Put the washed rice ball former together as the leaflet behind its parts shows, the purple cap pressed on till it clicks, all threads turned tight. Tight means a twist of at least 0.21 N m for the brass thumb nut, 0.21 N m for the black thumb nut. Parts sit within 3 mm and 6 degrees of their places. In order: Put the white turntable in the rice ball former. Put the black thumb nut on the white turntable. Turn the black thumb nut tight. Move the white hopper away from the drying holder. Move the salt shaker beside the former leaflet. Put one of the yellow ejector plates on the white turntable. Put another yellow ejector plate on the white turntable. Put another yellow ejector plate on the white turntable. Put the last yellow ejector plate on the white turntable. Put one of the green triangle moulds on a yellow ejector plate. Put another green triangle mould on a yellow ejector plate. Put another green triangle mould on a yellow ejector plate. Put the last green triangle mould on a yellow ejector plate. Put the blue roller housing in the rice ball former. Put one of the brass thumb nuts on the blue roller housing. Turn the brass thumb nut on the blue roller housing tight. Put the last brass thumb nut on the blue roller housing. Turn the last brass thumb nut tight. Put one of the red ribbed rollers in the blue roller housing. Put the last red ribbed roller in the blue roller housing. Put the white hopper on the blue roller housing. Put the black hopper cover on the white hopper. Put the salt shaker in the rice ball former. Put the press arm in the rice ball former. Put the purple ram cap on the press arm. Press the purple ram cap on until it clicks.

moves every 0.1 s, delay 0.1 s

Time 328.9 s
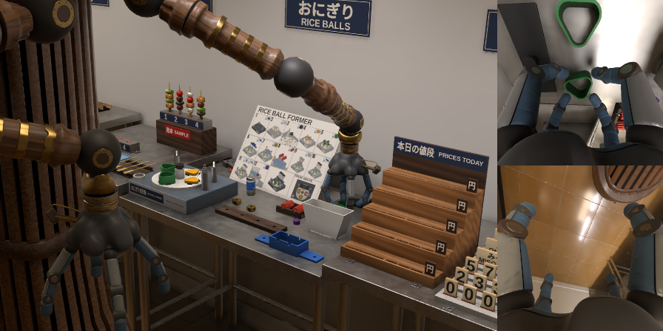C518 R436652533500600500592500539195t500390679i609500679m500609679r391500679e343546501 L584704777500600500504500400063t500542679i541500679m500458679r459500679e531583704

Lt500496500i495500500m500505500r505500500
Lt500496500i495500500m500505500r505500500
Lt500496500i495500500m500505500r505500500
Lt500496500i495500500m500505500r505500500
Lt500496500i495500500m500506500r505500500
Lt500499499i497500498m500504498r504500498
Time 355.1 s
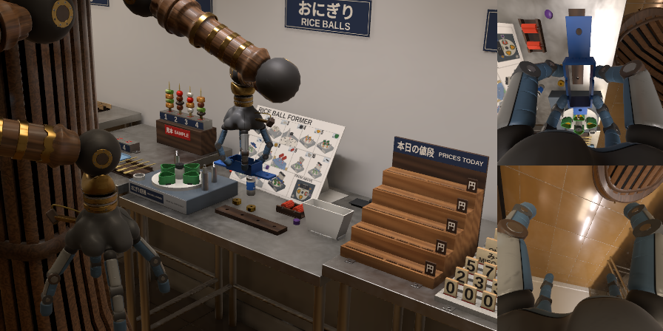C518 R436652533500600500592500539195t500390679i609500679m500609679r391500679e344546501 L496659760501600500506500400074t500547678i549499678m502453678r453501678e519575657

L465493553
L465497553
L465503553i486507496m495512496r512495496e502526565
L465507553e497524564
L466511552e490524561
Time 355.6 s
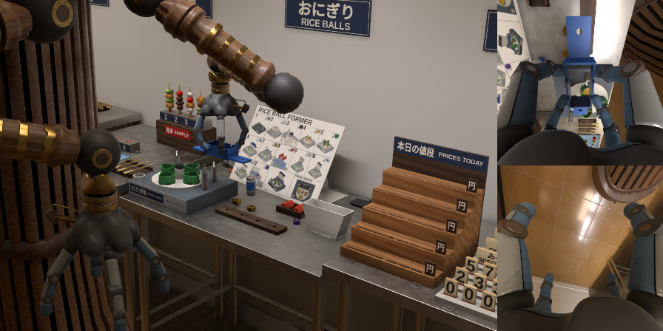C518 R436652533500600500592500539195t500390679i609500679m500609679r391500679e343546501 L477658789500600499506499400074t500547678i549499678m502453678r453501678e524591694

L466513551e486522557
L468513548e485517552
L472512544i486508496m494512497r512494496e485513546
L477510537e486510537
L481509530502501500500e488507528
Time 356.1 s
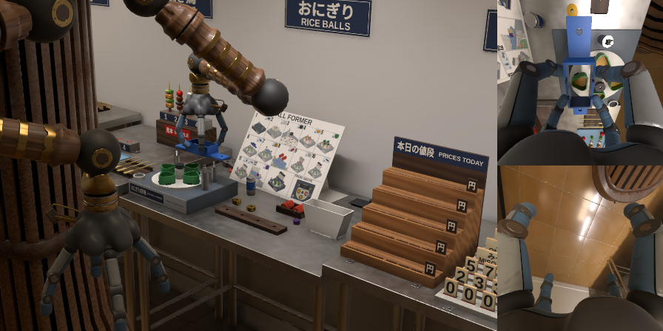C518 R436652533500600500592500539195t500390679i609500679m500609679r391500679e344546501 L460664815500600499506499400074t500547678i549499678m502453678r453501678e516602727

L486507522
L491505515
L495504508
L499503502
hold
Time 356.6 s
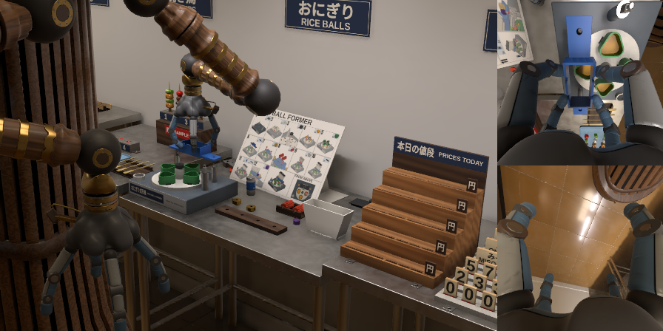C518 R436652533500600500592500539195t500390679i609500679m500609679r391500679e344546501 L454668824500600500505500400074t500547678i549499678m502453678r453501678e511605738

Li486509496m493512496r512493496
hold
hold
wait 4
L499501500t501491497m492512496
L499502499499500499500
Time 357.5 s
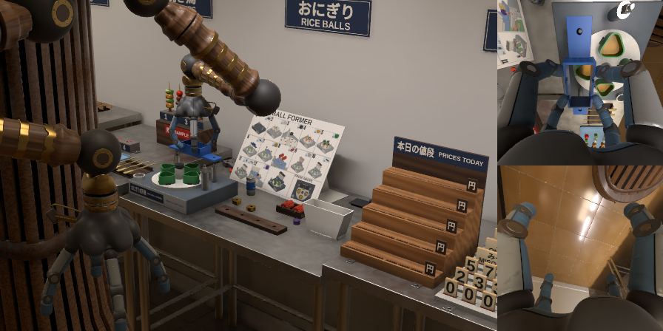C518 R436652533500600500592500539195t500390679i609500679m500609679r391500679e344546501 L454668824500600501505500400074t500547678i549500678m502453678r453501678e511605737

L499503499498500499500
L499505500
L499505501
L499505501
L499505500
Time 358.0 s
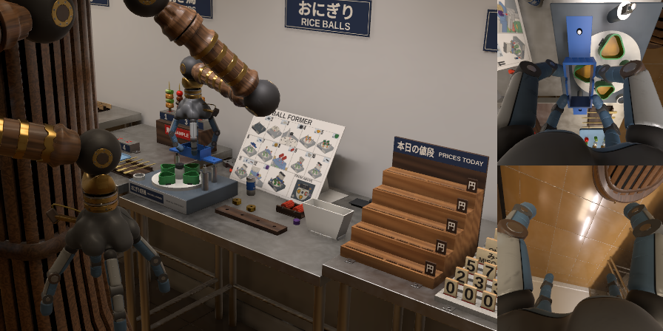C518 R436652533500600500592500539195t500390679i609500679m500609679r391500679e344546501 L454670823501600499505499400074t500547678i549500678m502453678r453501678e511606738

L499505500t501491497m491512496r511492496
L499505500
L499505500
L499505501
L499506501
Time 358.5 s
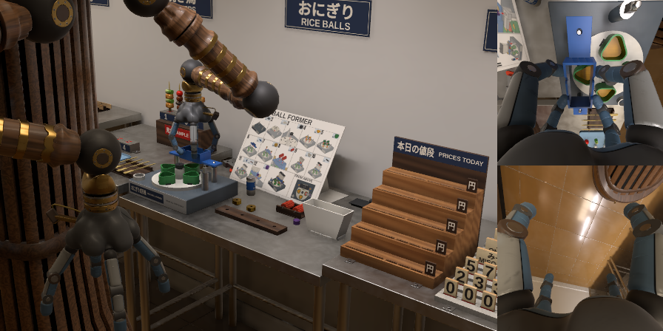C518 R436652533500600500592500539195t500390679i609500679m500609679r391500679e344546501 L454674823501600499505499400074t500547678i549500678m501453678r453501678e510606737

L499505500
hold
L500501500
hold
hold
Lt501493498i490504497m496509498r509496498
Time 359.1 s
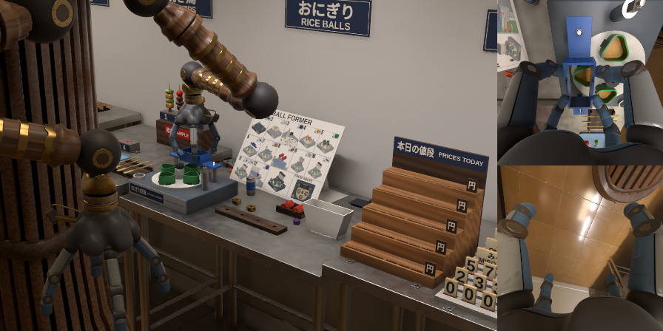C518 R436652533500600500592500539195t500390679i609500679m500609679r391500679e344546501 L454675823501600499505499400075t500548678i549499678m502452678r452501678e510607737

Lt500498499i496502499m498503499r503498499
Lt500501500i501500500m500499500r499500500
L499501501t500501500
Lt500502500i502501500m499498500r498499500
Lt500503500i502501500m499498500r497499500
Lt500507500i506501500m499493500r493499500
Lt500513500i513501500m498487500r486499500
Lt500510500i510501500m499489500r489499500
Li506501500r494499500
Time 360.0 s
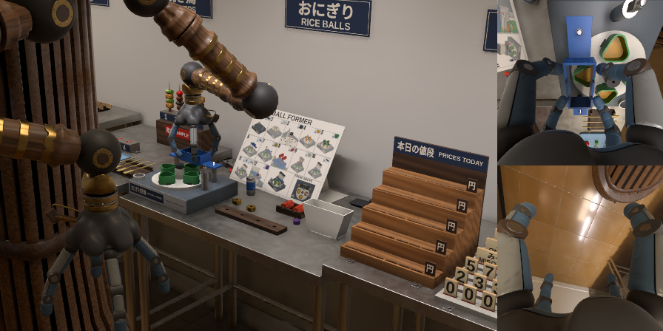C518 R436652533500600500592500539195t500390679i609500679m500609679r391500679e344546501 L454675823501600499505499400091t500556678i556499678m501445678r445501678e509607737

Lr499500501
Lr500500501
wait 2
L499491500t500495501i495500501m500505501r506500500
L501482499t500490501i489500501m500511501r511500500
L507479493t500489500i488500500m500511500r512500500e510492493
